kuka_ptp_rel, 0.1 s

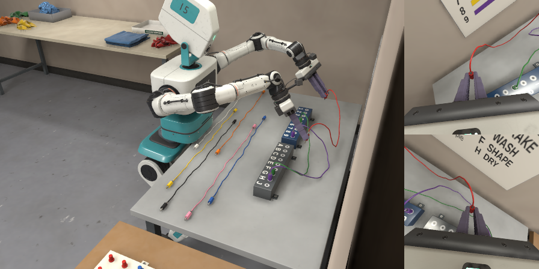R joints 116 24 -103 90 79 -74 44, 623 -100 171, 60 -3 -80, 32 -91 28, 13. L joints 115 57 -102 98 77 -69 20, 622 314 175, 64 3 -77, -31 -90 -29, 13. Torso joints 252. Base. Camera 817 -1352 923, -39 76 -52, 89 45 -2

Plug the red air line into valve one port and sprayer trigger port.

R: PTP_REL {A1 0.29, A2 0.51, A3 0.53, A4 3.98, A5 -1.40, A6 -0.86, A7 7.19}
R: GRIP(6.3)
L: PTP_REL {A1 0.09, A2 3.19, A3 0.52, A4 4.74, A5 -1.90, A6 -0.08, A7 5.60}
L: GRIP(0.0)
